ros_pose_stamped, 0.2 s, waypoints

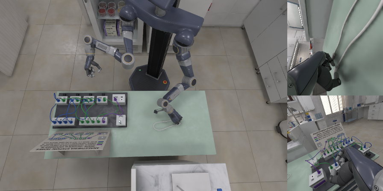R 504 -233 1001, 20 74 -65, 97 -26 0, 17, tips 17 25 107, 17 69 108, 6 44 74, -10 40 66, -21 39 60. L 435 437 749, -46 44 -77, -69 -72 1, 11, tips 18 -29 107, 18 -65 107, 7 -43 74, -10 -40 66, -21 -39 60. Base. Camera 831 268 1963, -33 -13 -93, -46 89 4
right_pose: {position: {x: 0.5040, y: -0.2326, z: 1.0012}, orientation: {x: -0.720, y: -0.552, z: -0.335, w: 0.255}}
right_gripper: {position: 0.0165}
right_thumb: {thumb_x: 0.0174, thumb_y: 0.0249, thumb_z: 0.1068}
right_index: {index_x: 0.0173, index_y: 0.0691, index_z: 0.1077}
right_middle: {middle_x: 0.0064, middle_y: 0.0437, middle_z: 0.0744}
right_ring: {ring_x: -0.0098, ring_y: 0.0399, ring_z: 0.0658}
right_little: {little_x: -0.0214, little_y: 0.0391, little_z: 0.0597}
left_pose: {position: {x: 0.4346, y: 0.4367, z: 0.7493}, orientation: {x: -0.873, y: 0.353, z: 0.314, w: 0.122}}
left_gripper: {position: 0.0109}
left_thumb: {thumb_x: 0.0176, thumb_y: -0.0285, thumb_z: 0.1066}
left_index: {index_x: 0.0177, index_y: -0.0654, index_z: 0.1073}
left_middle: {middle_x: 0.0066, middle_y: -0.0435, middle_z: 0.0739}
left_ring: {ring_x: -0.0097, ring_y: -0.0402, ring_z: 0.0664}
left_little: {little_x: -0.0215, little_y: -0.0392, little_z: 0.0601}
base: {forward: 0.0000, left: 0.0000, turn_left: 0.000}

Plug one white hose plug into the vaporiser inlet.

right_pose: {position: {x: 0.5039, y: -0.2326, z: 1.0013}, orientation: {x: -0.720, y: -0.552, z: -0.335, w: 0.255}}
right_gripper: {position: 0.0163}
right_thumb: {thumb_x: 0.0175, thumb_y: 0.0247, thumb_z: 0.1068}
right_middle: {middle_x: 0.0064, middle_y: 0.0437, middle_z: 0.0745}
right_ring: {ring_x: -0.0099, ring_y: 0.0398, ring_z: 0.0658}
right_little: {little_x: -0.0207, little_y: 0.0391, little_z: 0.0591}
left_pose: {position: {x: 0.4343, y: 0.4365, z: 0.7421}, orientation: {x: -0.873, y: 0.353, z: 0.313, w: 0.123}}
left_gripper: {position: 0.0113}
left_thumb: {thumb_x: 0.0177, thumb_y: -0.0284, thumb_z: 0.1068}
left_index: {index_x: 0.0177, index_y: -0.0654, index_z: 0.1072}
left_middle: {middle_x: 0.0066, middle_y: -0.0435, middle_z: 0.0741}
left_little: {little_x: -0.0213, little_y: -0.0393, little_z: 0.0602}
base: {forward: -0.0001, left: 0.0001, turn_left: 0.000}
